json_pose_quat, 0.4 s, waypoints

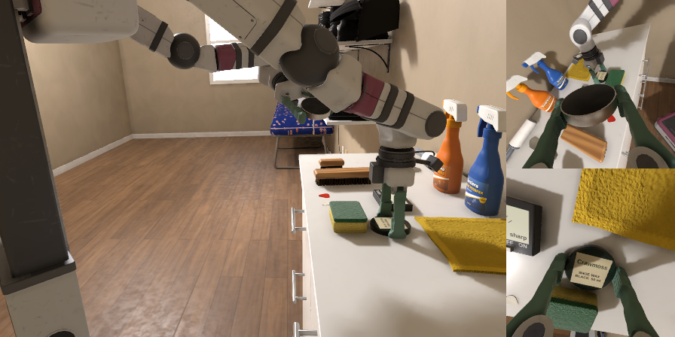R 469 -369 15, 0 0 -100, -70 -71 0, 76. L 522 -124 211, -10 -88 -46, -97 19 -16, 73. Camera -143 -698 329, 60 75 -29, 77 -63 -4
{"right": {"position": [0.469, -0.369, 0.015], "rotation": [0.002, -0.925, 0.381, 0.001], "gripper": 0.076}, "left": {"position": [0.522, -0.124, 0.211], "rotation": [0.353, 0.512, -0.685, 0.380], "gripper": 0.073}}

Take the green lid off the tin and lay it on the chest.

{"right": {"position": [0.470, -0.370, 0.015], "rotation": [0.002, -0.925, 0.380, 0.001], "gripper": 0.089}, "left": {"gripper": 0.064}}
